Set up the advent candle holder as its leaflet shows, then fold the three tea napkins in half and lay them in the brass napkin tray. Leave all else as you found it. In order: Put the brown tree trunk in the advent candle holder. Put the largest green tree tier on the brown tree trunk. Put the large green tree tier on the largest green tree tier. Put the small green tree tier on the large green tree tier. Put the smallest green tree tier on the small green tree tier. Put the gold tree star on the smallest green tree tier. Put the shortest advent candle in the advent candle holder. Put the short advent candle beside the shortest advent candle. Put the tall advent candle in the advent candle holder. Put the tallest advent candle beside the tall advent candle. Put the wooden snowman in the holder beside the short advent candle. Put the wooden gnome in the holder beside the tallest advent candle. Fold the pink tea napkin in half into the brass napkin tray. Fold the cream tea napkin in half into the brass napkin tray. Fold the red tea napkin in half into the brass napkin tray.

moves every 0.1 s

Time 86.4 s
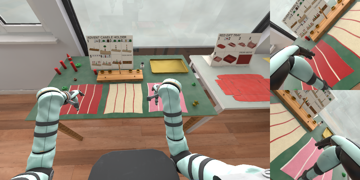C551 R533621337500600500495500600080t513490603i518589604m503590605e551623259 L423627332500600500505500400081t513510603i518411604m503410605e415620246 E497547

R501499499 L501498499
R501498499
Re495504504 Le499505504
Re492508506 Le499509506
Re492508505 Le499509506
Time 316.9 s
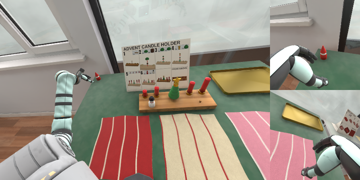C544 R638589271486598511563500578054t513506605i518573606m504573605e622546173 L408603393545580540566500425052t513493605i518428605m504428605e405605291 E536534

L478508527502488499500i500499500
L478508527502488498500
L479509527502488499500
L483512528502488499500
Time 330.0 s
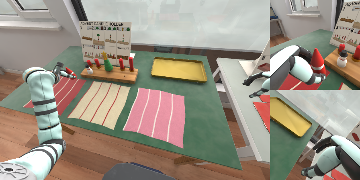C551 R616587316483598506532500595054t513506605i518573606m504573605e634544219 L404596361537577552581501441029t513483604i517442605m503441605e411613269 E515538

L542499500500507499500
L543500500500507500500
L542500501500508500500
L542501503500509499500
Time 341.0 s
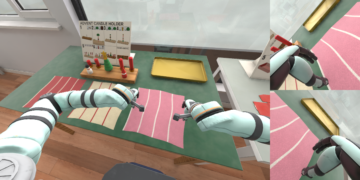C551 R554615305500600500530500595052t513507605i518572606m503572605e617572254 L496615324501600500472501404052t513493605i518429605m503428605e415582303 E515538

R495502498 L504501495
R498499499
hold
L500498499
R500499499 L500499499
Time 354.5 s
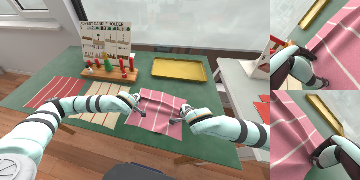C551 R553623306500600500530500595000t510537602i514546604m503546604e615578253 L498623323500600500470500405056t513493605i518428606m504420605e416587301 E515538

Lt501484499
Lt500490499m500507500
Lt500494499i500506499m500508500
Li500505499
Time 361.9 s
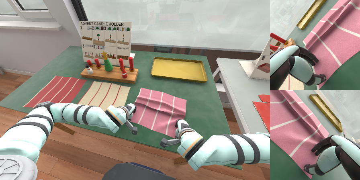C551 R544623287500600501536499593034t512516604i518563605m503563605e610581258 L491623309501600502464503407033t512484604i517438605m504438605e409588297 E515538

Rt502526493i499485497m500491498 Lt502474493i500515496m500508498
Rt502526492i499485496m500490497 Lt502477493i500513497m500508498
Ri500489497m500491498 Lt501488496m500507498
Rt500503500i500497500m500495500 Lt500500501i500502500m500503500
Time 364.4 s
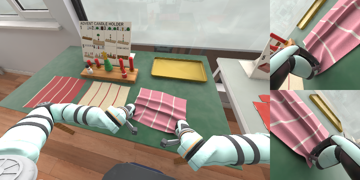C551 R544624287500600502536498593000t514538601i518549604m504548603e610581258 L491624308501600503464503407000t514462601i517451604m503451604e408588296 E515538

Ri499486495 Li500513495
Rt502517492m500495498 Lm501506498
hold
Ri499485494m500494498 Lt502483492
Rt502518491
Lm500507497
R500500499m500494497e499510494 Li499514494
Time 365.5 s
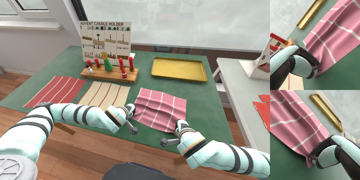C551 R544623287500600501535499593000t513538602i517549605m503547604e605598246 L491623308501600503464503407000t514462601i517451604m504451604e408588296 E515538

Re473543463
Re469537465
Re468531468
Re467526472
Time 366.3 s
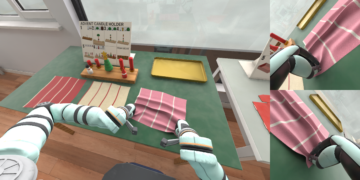C551 R544624287500600501536499593000t514538602i517549605m503547604e576624220 L491624309501600503464503407000t514462601i517451604m504451604e409588297 E515538

R500499499 L500498499
R500498499
L501497499
R500497499 L500496499
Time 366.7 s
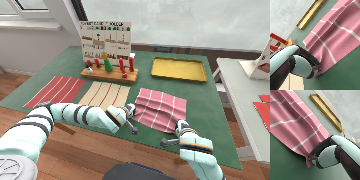C551 R544623287500600501536499593000t514538602i517549605m503547604e573625219 L491623308501600503464503407000t514462602i517451604m504452604e409588296 E515538

R500495499 L500495499
R500494499 L500494499
R500493499 L501492499
R501491499 L501491500
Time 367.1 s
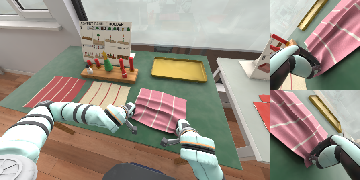C551 R544621287500600501536499593000t514538602i517549605m503547604e571625219 L491621308501600503464503407000t514462601i517451604m504452604e409587297 E515538

R501490500501501500500 L501491501501501499500
R501488501502502499500 L501488501
R501484502 L501483501501501500500
R502479504502501499500 L501479503502501500500
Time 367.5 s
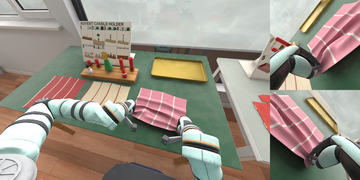C551 R545615288501600503537496593000t514538602i517549605m503547604e564625221 L492615309502600504462505407000t514462602i517451604m504452604e409585299 E515538

R502476505504501498500 L502476505503501499500
R502475507504500498500 L503475507503500499500e505494506
R504475508504500498500 L504475507504499499500e509512499
R504476509504499498500e493494521 L504475507504499498500e513521495
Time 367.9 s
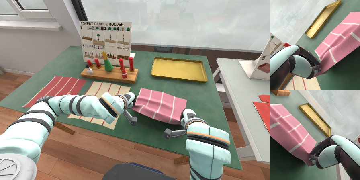C551 R546606291504600509538491592000t514538602i517549605m503547604e555624228 L493606313503600509463509408000t514462602i517451604m504452604e412584301 E515538

R504476509505499498500e493493521 L504476507504500498500e512515498
R503478508504500498500 L503479507504500499500e509503503
R502482506503500499500 L502482506504499499500
R502486504503500499500 L502485504503499499500
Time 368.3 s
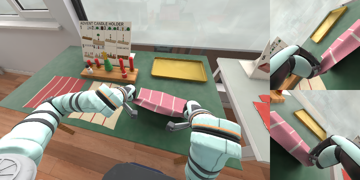C551 R547596295506599514536485592000t514538602i517549605m503547604e550621236 L494596317506599515464516408000t514462602i517451604m504452604e416586301 E515538

R502489503 L502489502502500500500t502482491
R501493501501500499500 L502493500501500500500
hold
Li500515494
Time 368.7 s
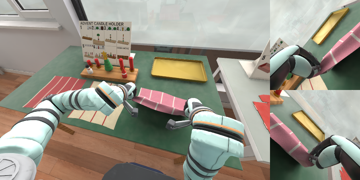C551 R548594296507599516536483592000t514538602i517549605m503547604e548620238 L495594317506599516464517408000t514461602i517451604m504452604e417584303 E515538

hold
R501499499 Lm500507497
hold
hold
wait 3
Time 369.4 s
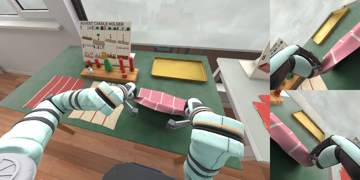C551 R548594296507599516536483592000t514538602i517549605m503547604e548620238 L495594317506599516464517408000t515462602i520451605m504451605e417584303 E515538

R500497499 L500497499
R500490499501500500500e504492499 L500490498501500500500e495482500
R500481498e511482498 L500481498e491464499
R500474497e514475498 L501473497e492459497
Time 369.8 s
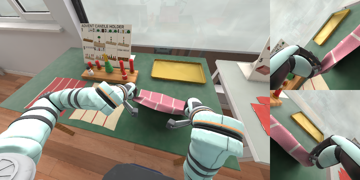C550 R548594298507598517536482591000t514538602i517549605m503547604e549620239 L495594319506598517464518409000t515462602i520451605m504452605e415580305 E515538

R500473497e511473499 L501472497e494462495
R501474499e511473499 L501474499e495465494
R501479500e515475497 L501479500e495471493
R501486500e523478494 L501486500e495478491
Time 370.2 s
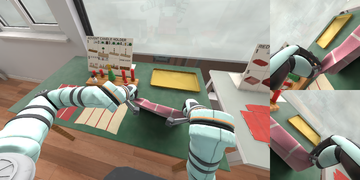C547 R550595304507598517537482591000t514538602i517549605m503547604e555619245 L497595325506598517464518409000t515462602i520451605m504452605e415575310 E515538

Re520486494 Le496489492
R501499499500499501500
hold
L500498500
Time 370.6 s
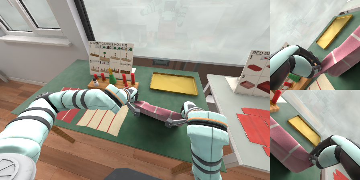C546 R551599307506598516536483592000t514538602i517549605m503547604e561621246 L498599329506598516463517409000t515462602i520451605m504452605e415578311 E515538

hold
hold
L500497498500500500500
hold
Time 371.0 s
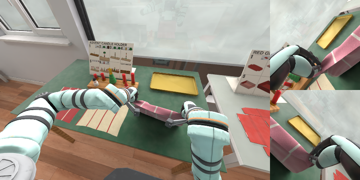C546 R551598307506598516536483592000t514538602i517549605m503547604e561621246 L498598328506598516463517409000t515462602i520451605m504452605e415577311 E515538

L501498499
hold
hold
hold
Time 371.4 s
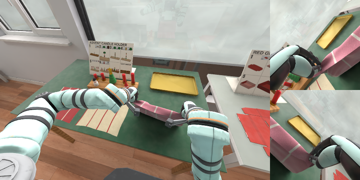C546 R551598307506598516536483592000t514538602i517549605m503547604e561621245 L498598328506598516463517409000t515462602i520451605m504452605e415577311 E515538

R502496502 L501496501
R503493505501500499500 L503494504502499499500
R505491509503499499500 L505492507503499499500
R507490512504499499500 L506489509503499499500
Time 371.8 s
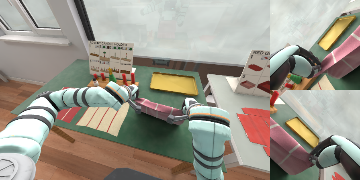C546 R553596311507598519535480591000t514538602i517549605m503547604e563620248 L499596331507598519465520409000t515462602i520451605m504452605e416577311 E515538

R509487516504499499500 L507486512504498499500
R510484518505498498500e529486518 L508484514505498498500
R510483519506498498500 L508484515506498498500
R511483519506498499500 L508484515506498498500
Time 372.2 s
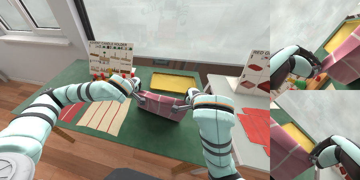C546 R557589320509596526532472590000t514538602i517549605m503547604e573614255 L503590338509596526468528409000t515462602i520451605m504452605e419575313 E515538

R511483519506497499500 L508484514505498498500
R510483519506497498500 L508483515505498498500
R510483519506498498500 L509484515506498498500
R511484519506498498500 L510484515506498498500
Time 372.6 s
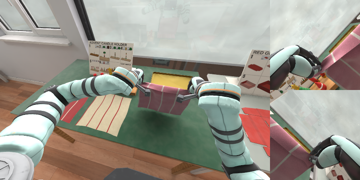C546 R561583328511594533529465589000t514538602i517549605m503547604e584607260 L506584345511594533471534411000t515462602i520451605m504452605e423573316 E515538

R512485519506498499500e527481506 L510485515505498498500
R513486520505498499500e525481505 L511486514505498498500t501481490
R514487520504497499500 L512486515505497499500
R515488519503497499500 L513487515504497499500
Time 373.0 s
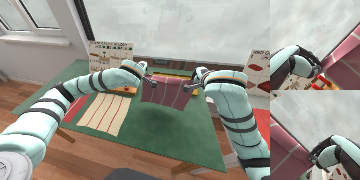C546 R568577339511591540524458588000t514538602i517549605m503547604e594599263 L512577353511591540476542412000t515462602i520451605m504452605e429571318 E515538

R516489519503497500500 L514489515503497499500
R516490520503497500500t502518491 L514489515503497499500
R516490520503497499500 L515489514503497499500
R516490520503497499500 L515489514503497500500
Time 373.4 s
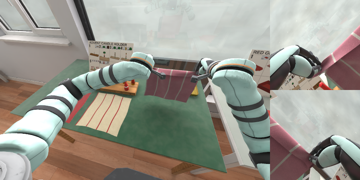C546 R575573349510589544520455587000t514538602i517549605m503547604e600593264 L519573361510589544481545413000t515462602i520451605m504452604e437569320 E515538

R516490520503497500500 L515490514503497500500
R516490519503497500500 L514490514503498499500e516490503
R513491516503497499500 L512490512503498499500e513490503
R510493513503498499500 L510491509503498499500
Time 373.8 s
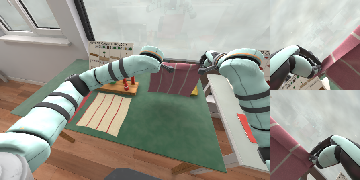C546 R581569357509587548516451586000t514538602i517549605m503547604e604587265 L525570367508588548484548414000t515462602i520451605m504452604e445565321 E515538

R507495510502498500500 L507494507
R505495506 L504495505501499499500
R502497502
R500498500501500500500 L500497499501500500500
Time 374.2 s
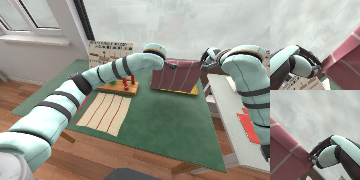C546 R583568360508587549515450586000t514538602i517549605m503547604e604586266 L527568369508587549486549414000t515462602i520451605m504452604e448564321 E515538

hold
hold
hold
hold
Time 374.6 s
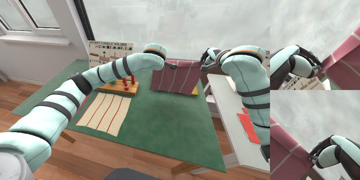C546 R583568360508587549515450585000t514538602i517549605m503547604e605586265 L527568369508587549486550414000t515462602i520451605m504452604e448564321 E515538

hold
L498498499
hold
hold
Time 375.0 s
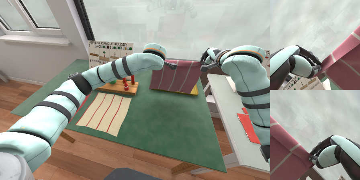C546 R583568360508587549515450585000t514538602i517549605m503547604e605586265 L526568369508587549486550414000t515462602i520451605m504452604e448564321 E515538

hold
hold
hold
hold
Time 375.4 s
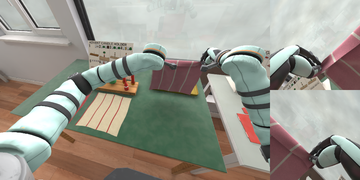C546 R583568360508587549515450585000t514538602i517549605m503547604e605586265 L526568369508587549486550414000t515462602i520451605m504452604e448564321 E515538

hold
hold
hold
hold
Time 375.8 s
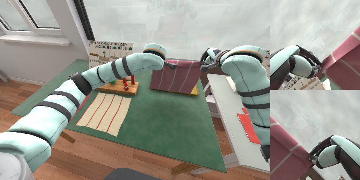C546 R583568360508587549515450585000t514538602i517549605m503547604e605586265 L526568369508587549486550414000t515462602i520451605m504452604e448564321 E515538

hold
hold
hold
hold
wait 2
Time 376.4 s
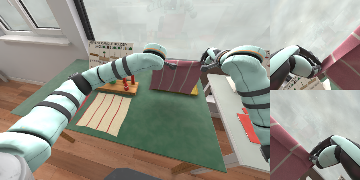C546 R583568360508587549515450585000t514538602i517549605m503547604e605586265 L526568369508587549486550414000t515462602i520451605m504452604e448564321 E515538

B507501497
B519504492
B532506487
B542508483
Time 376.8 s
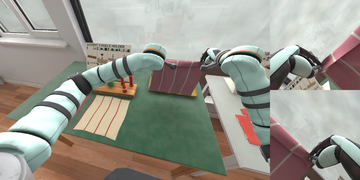C545 R584568361508586550515449585000t514538602i517549605m503547604e605586268 L527567371508586550486550415000t515462602i520451605m504452604e448564324 E515538

B547509480
B547508480
L499496495 B541507483
B530506487
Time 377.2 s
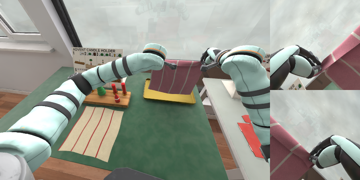C546 R583569359508587549515451586000t514538602i517549605m503547604e604586263 L526569369508587549486549414000t515462602i520451605m504452604e448564319 E515538

B517503493
hold
hold
hold
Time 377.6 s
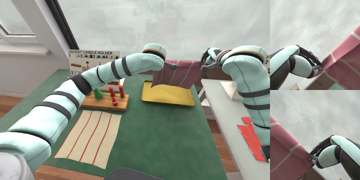C546 R583568359508586550515450585000t514538602i517549605m503547604e605586265 L526568369508587549486550415000t515462602i520451605m504452604e448564321 E515538

hold
hold
hold
hold
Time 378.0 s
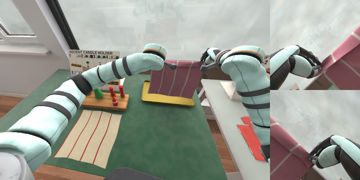C546 R583569360508587549515450585000t514538602i517549605m503547604e604586265 L527568369508587549486550414000t515462602i520451605m504452604e448564321 E515538

hold
hold
hold
hold
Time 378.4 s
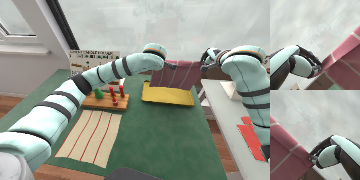C546 R583568360508587549515450585000t514538602i517549605m503547604e605586266 L527568369508587549486550415000t515462602i520451605m504452604e448564321 E515538

hold
hold
hold
hold
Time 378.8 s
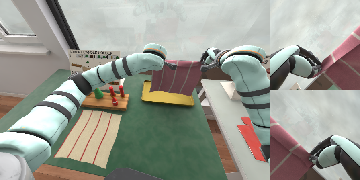C546 R583568360508587549515450585000t514538602i517549605m503547604e605586265 L527568369508587549486550414000t515462602i520451605m504452604e448564321 E515538

hold
hold
hold
hold
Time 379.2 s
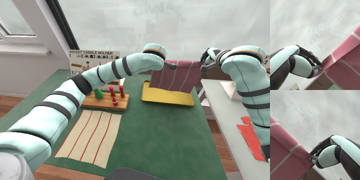C546 R583568360508587549515450585000t514538602i517549605m503547604e605586265 L527568369508587549486550414000t515462602i520451605m504452604e448564321 E515538

hold
hold
hold
hold
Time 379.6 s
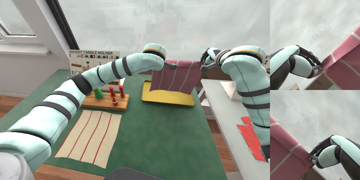C546 R583568360508587549515450585000t514538602i517549605m503547604e605586265 L527568369508587549486550414000t515462602i520451605m504452604e448564321 E515538

hold
hold
hold
hold
